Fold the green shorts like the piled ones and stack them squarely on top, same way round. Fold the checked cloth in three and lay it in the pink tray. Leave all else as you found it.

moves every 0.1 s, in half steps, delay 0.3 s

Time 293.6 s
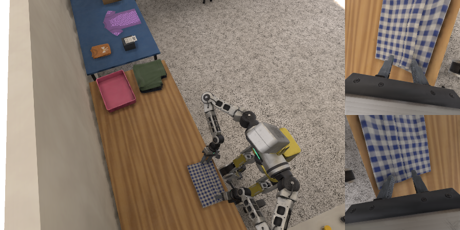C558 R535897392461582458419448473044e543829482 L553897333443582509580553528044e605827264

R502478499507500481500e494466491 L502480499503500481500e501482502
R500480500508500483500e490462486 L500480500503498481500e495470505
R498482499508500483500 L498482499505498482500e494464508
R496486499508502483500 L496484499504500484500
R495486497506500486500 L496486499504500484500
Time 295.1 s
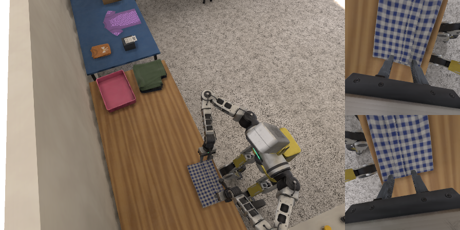C558 R534887391489595471407479469044e540817478 L553887333473595516592521532044e603812266

R503512503511500480500
R503514503511500480500
R503514503511500480500
R503516503511500480500
R502518506511500480500
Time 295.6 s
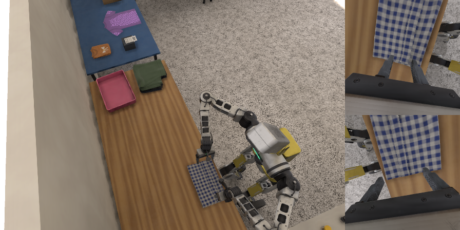C558 R535889392503598479405496468099e538817474 L553887333473595516592521532044e603812266

R499520504509500481500
R499524504507500479500
R506530507505500482500
R513532509506500486500
R519520509e499504496
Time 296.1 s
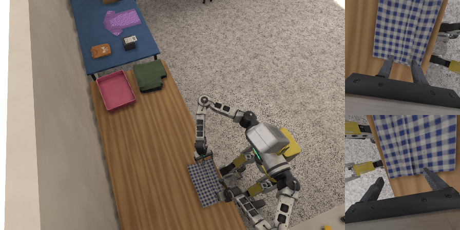C558 R535894393521597488406517469099e535819468 L553887333473595516592521532044e603812266

R523506508e504496505 Le500498500
R523498508e505496511
R523500508e505500511
R523500508e505500511
R522494506e505496511
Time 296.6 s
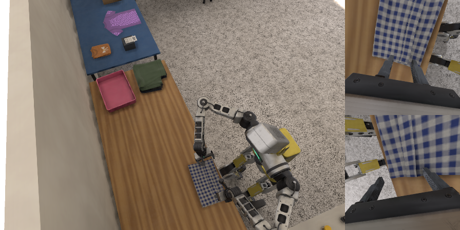C558 R539899395529595492408525470099e534822467 L553887333473595516592521532044e603813266

R524494506e504496507
R526496503e503500503
R525494499e501494504
R524494496
R520494490
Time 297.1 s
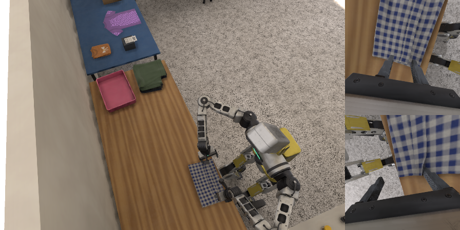C558 R546898397529595492408525470099e535821469 L553887333473595516592521532044e603812266

R519496486499500498500
R518496483
R518498481
R511498487
hold
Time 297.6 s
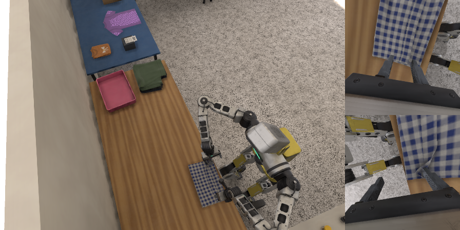C558 R552897395530595491408526470099e534820468 L553887333473595516592521532044e603812266

hold
hold
R505502486
R508504475
R511504470
R511504470502500499500
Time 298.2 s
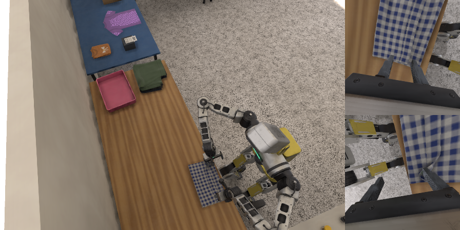C558 R553896393530595491408526470099e533820466 L553887333473595516592521532044e603812266

R510502468
R509500466
R508500467
R508500469
R510500468
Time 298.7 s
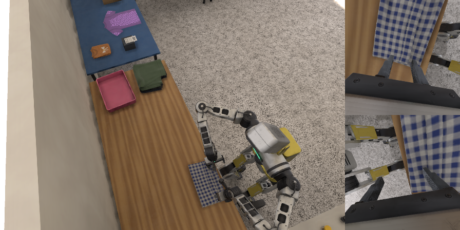C558 R556897385530595492408526470099e530821457 L553887333473595516592521532044e603812266

R510498468
R510498468e495496466
R509498471e496496470
R503500482e498494478
Re499496496
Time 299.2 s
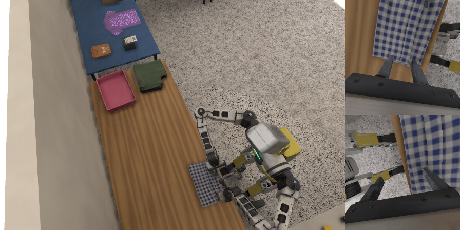C558 R558897376530595492408526470099e528822448 L553887333473595516592521532044e603812266

R500500500
hold
R498496501501500502467 L502500499500500500540
R486484508 L506502498501500496540
R471474514502502501500 L510504497499500490534
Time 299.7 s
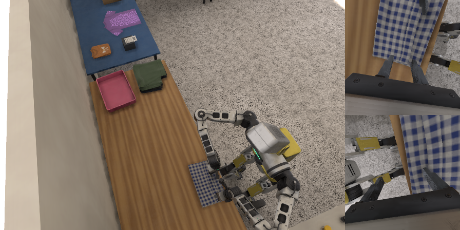C558 R560897373530595492408526470099e527821443 L553887333473595516592521532044e603812266

R462476519502504501500 L512506497499500488500
R461484523502504501500 L512508497499500490500
R462492529502502501500 L512512497499500490500
R463498533 L510512497499500488500
R462500535 L510512497499500488500
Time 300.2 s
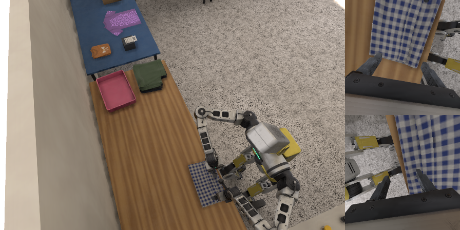C558 R554893375529596493408525471066e528819447 L554888333478596516593516532099e603812266

R462500537 L508512498499500488500
R464500537 L508514500497500490500
R466504534 L507514502497500490500
R469514531 L507516502497500488500
R474526528 L506518500495500489500
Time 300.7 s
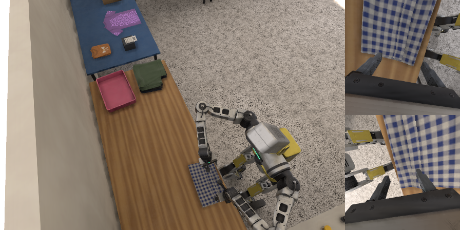C558 R544891384528596493407525473066e530818457 L557891332488598515595506532099e601813267

R491536521 L506520500495500491500
R506538515 L506522500495500491500
R520526513499500502500 L504522501495500491500
R528512513498500507500e507492517 L504522501496500493500
R525504510497500511500e506488515 L505522503
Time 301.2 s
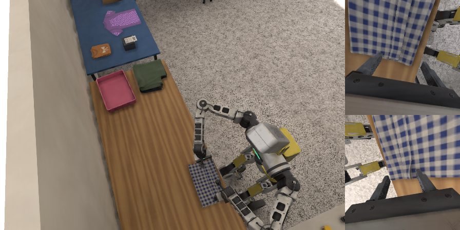C558 R537896392528596493407525473066e532821463 L559895332498599511595499532099e596814270

R519504507497500513500 L502522501
R514506506497500513500 L502516501
R512506505495500514500
R509504504496500516500
R507504502496500516500
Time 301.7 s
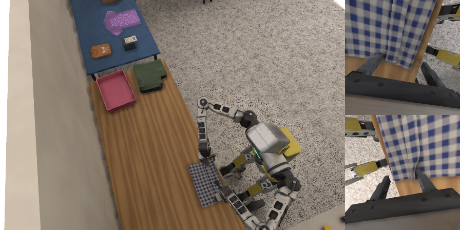C558 R543900395521597492406518472066e534821467 L560901333503600509595495532099e593816272

R504504501496500516500
R504504501495500514500
R502504501496500509500
R500502500
hold
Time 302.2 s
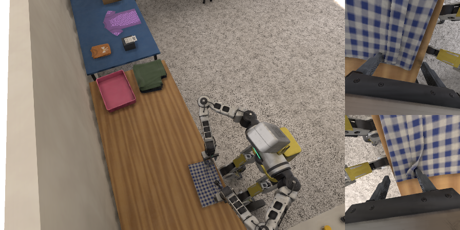C558 R545902395507599488404503472066e535821469 L560902333503600509595495532099e592817272

hold
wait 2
R500502500
R500504500
R500504500
R500504500
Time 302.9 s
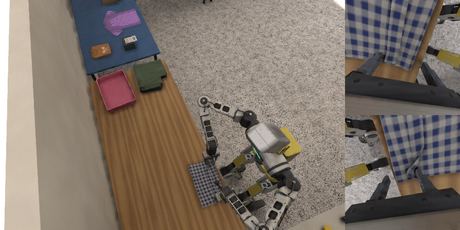C558 R546902395503599486404499472066e535822470 L560902333503600509595495532099e592817272

R502504499
R502506499
hold
R500506500
hold
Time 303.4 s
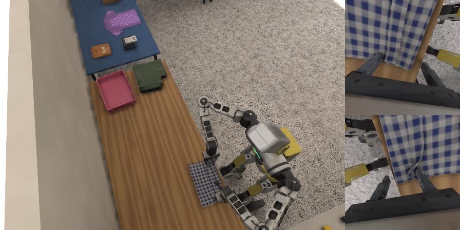C558 R546903395503599486404499472066e535822470 L560902333503600509595495532099e592817272

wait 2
L507500502499500498500
L514500505499500496500
R502504499 L514498506500500494500
L510496506502500493500
L507494502504500493500
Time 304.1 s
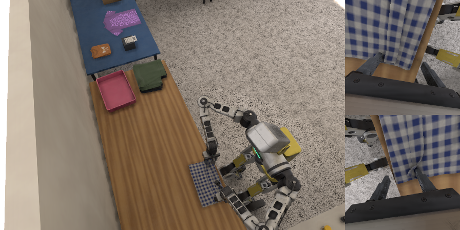C558 R546903395502599486404498472066e535822469 L561902333503600508595494532099e592817272

L506492500504500493500
R500504500 L507490502502500491500
L507488504502500491500
L508490506
L510492506
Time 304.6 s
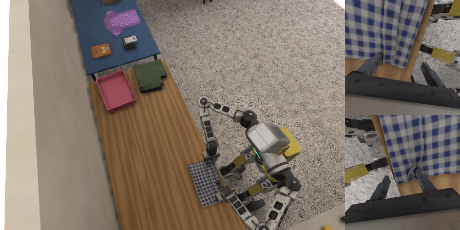C558 R546903395502599486404498472066e535822469 L564901334510599511594487532099e593817272

L512496507501500502500
R500506500 L512500507499500504500
L509504504498500507500
L505504503496500509500
L503506503496500509500
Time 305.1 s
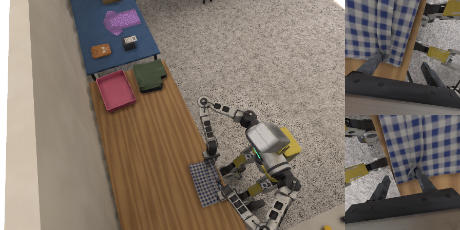C558 R546903395502599486404498472066e535822469 L567899336512599512594485532099e593816272

L503506503498500507500
L502510501498500507500
L500510500498500507500
hold
hold
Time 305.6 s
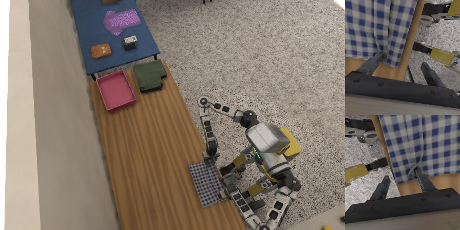C558 R546903395502599486404498472066e535822469 L568900337504600509595493532099e593816272

hold
L502490501
L507480502501502496500
L504474501502502491500
R500504500 L500474500504500491500
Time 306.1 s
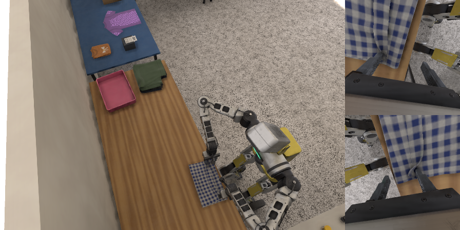C558 R546903395502599486404498472066e535822469 L568901337502600508595496532099e593816272

L494476500504498491500
L491480496503500489500e497486505
R502506499 L486488494503500489500
L481494493502500491500
L479496491504500491500
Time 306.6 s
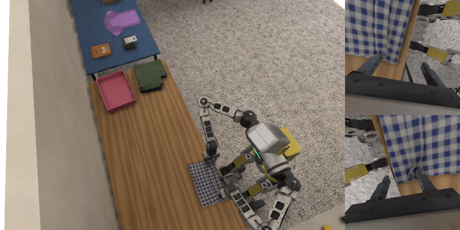C558 R546903395502599486404498472066e535822469 L568894337509599510594488532099e594814271

R500504500 L476498490504500493500
L478504489505500495500
R500506500 L481512491505500496500
L484518494505498496500
L489522497
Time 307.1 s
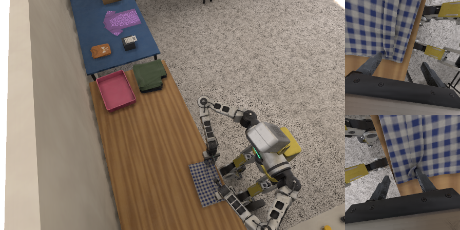C558 R546903395502599486404498472066e535822469 L563893335517598513593480531099e593813272

L496524499502500499500
L500524500
L500516500
L500506500
hold
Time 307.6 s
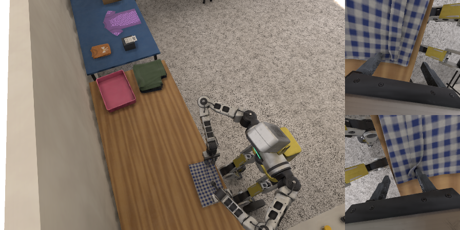C558 R546903395502599486404498472066e535822469 L560898334519597517592476530099e592817272

hold
L498504499501500498478
L500508500
L510506506
L520502511
L522502511499498504500
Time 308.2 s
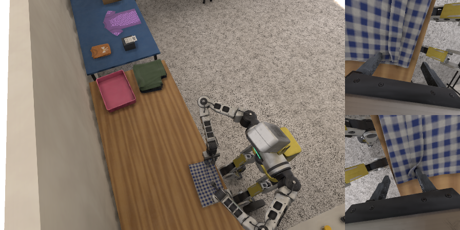C558 R546903395502599486404498472066e535822469 L560900333519597517592476531093e592819272

L519504507496498509500
L514504505497500511500
L512504505497500513500
L509504504497500513500
L507504502497500513500
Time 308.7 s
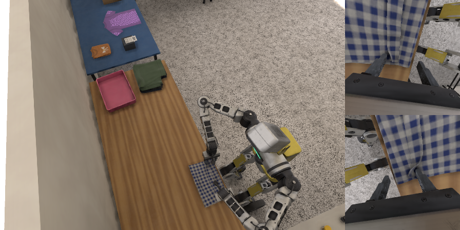C558 R546903395502599486404498472066e535822469 L564901335516597516593479531077e593819272

L503504503497500513500e502488499
L502504501497500511500
L501504502497500511500
L501504502497500511500
L500504500498500509500
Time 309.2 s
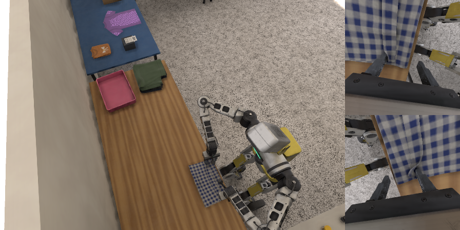C558 R546903395502599486404498472066e535822469 L567902336504599514594491532077e594817271

L500502500
hold
hold
R498498501502498493500 L496494499501498496500
R496488499503498489500 L493488498500498494500
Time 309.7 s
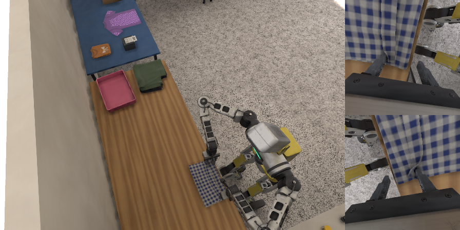C558 R546903395502599486404498472066e535822469 L567903337496599512595500532077e595817270

R491480498503496487500 L489482497502498491500
R489474499505496486500 L489478497506498490500
R485474498504498484500 L488474495507496488500
R482476495504498484500 L488474493508496485500
R478482494505496486500 L481480491507498488500
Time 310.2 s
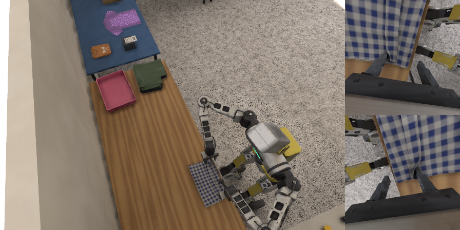C558 R544900395510599488405506470066e535821469 L565900336501599513594494533077e595816271

R475486490503496489500 L476488490505500488500
R473492491504498491500 L476494490504500491500
R476496494504498493500 L478496489502500493500
R486498495 L488498493501500496500
R496500499499500498500
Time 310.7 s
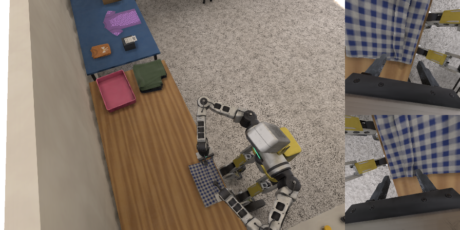C558 R539895394522597492407519468066e534819466 L561894334512597519592482534077e595815270

hold
hold
R500500500500500500467 L500500500500500500460
L500500500500500500460
L500500500500500500469
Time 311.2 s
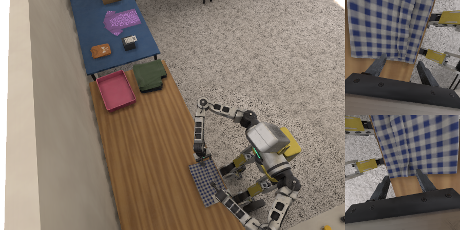C558 R536895393525597494408522467066e533820464 L558894333515597520592479534077e594815271

hold
L500502500
R499504502501500504500 L500506500499502502500
R497506505502500506500 L502512499495504505500
R497510505502500506500 L504516501493504506500
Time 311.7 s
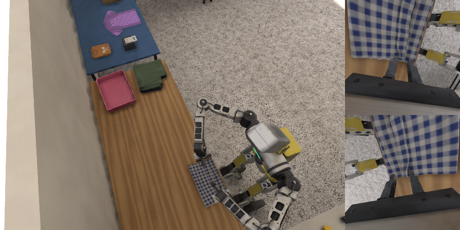C558 R536895393525596494408522467033e533820464 L558894333515597520592479534025e594815271

R499514504500500506500 L502520501493504506500
R501520504500500506500 L502522501494504508500
R501522504500500506500 L502522501496504507500
R501522502502498506500 L502522501495504505500
R501522502502498506500e495500491 L500520500e490500509
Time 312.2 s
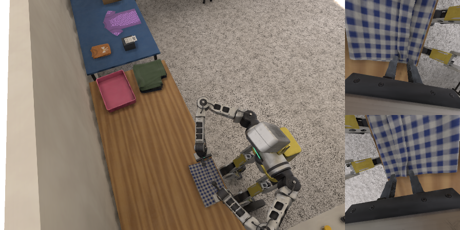C558 R536897394520598494407518467033e533820465 L559898333511598515594485532025e593816272

L500512500499502502500
R500504500
hold
hold
hold
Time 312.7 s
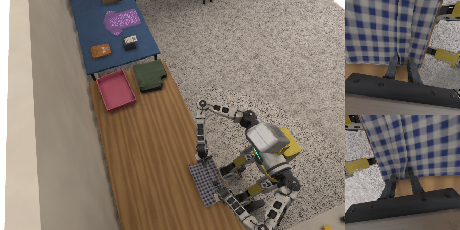C558 R536902394516599495407514467033e532821464 L559902333507599512595489530025e592817273

hold
R500500500500500500494 L500500500500500500494
hold
R500500500500500500494
L500500500500500500494
R500500500500500500494
L500500500500500500496
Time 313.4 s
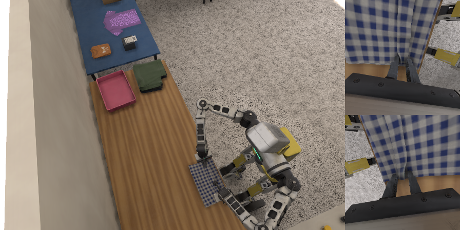C558 R536902394516599495407514467027e533821464 L559902333507599512595490530019e592817273

R500500500500500500495
L500500500500500500497
R500500500500500500497
L500500500500500500497
R500500500500500500497
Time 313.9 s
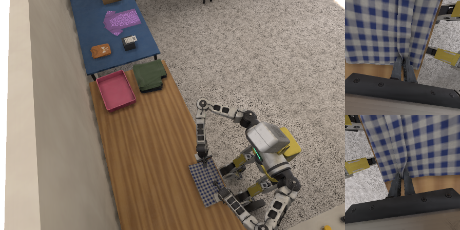C558 R536902394516599495407514467009e532821464 L559902333507599512595490530007e592817273

hold
L500500500500500500504
R500500500500500500504
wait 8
R498490501498502507490 L502488501497498505490
R498478501493502512500 L505476503496496509500
R498468501490500517500 L504468501495494514500
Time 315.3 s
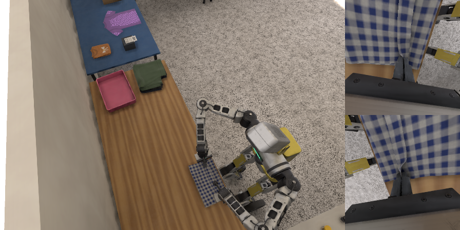C558 R536902394516599495407514467002e532821464 L559902333507599512595490530002e592817273

R496466501491500519500 L504466499496494516500
R494464502491500521500 L499464498497496519500
R494464502489498522500 L496462495496498524500
R492466502489498522500 L495462495494498524500
R492468500491498521500 L495466495494498522500
